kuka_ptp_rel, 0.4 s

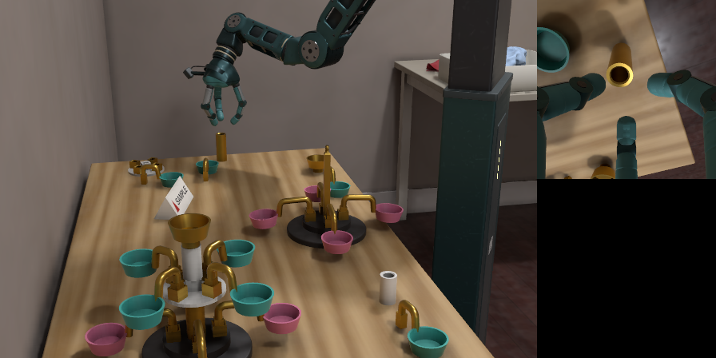R joints 13 28 76 40 -98 103, 546 -36 117, 0 0 -100, -31 -95 0, 42, tips 0 -29 152, 25 15 152, -25 15 153. Torso joints 746. Base. Camera -359 1557 598, 41 -85 -34, -90 -43 -2

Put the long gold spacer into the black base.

PTP_REL {A1 -0.28, A2 0.05, A3 -0.55, A4 -0.09, A5 0.56, A6 -0.12}
GRIP(42.3)
